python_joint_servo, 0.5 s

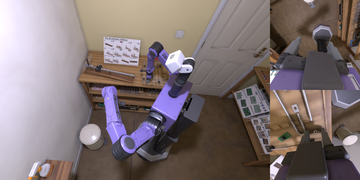R joints 128 -3 -18 124 78 -20 78, 362 -340 29, 1 0 -100, -42 91 0, 42. L joints 170 53 27 126 -24 -95 73, 379 251 323, 0 0 -100, 0 -100 0, 94. Torso joints 784. Base. Camera 53 570 1233, 25 -50 -83, -85 -52 6
right.servo_j([2.233, -0.054, -0.316, 2.171, 1.363, -0.340, 1.369])
right.gripper.move(0.042)
left.servo_j([2.965, 0.928, 0.473, 2.206, -0.417, -1.655, 1.283])
left.gripper.move(0.094)
torso.move(0.784)
base.move(0.000, 0.000, 0.000)

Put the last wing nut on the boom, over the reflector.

right.servo_j([2.234, -0.053, -0.315, 2.173, 1.364, -0.338, 1.365])
right.gripper.move(0.000)
